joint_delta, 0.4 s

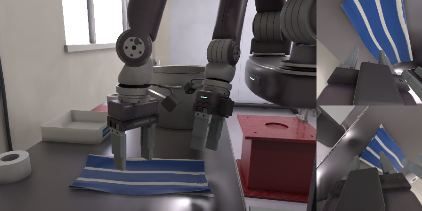R joints -61 30 36 96 3 -1 -91, 266 188 69, 16 28 -95, 49 81 32, 60. L joints 17 33 24 104 -2 16 -50, 410 299 76, 3 2 -100, -58 -81 -3, 60. Torso joints 834. Base. Camera 268 770 315, 18 -95 -25, -98 -19 -1

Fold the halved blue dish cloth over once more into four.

R515496498486469572681500 L522432548605454410349500 T497 B500500500
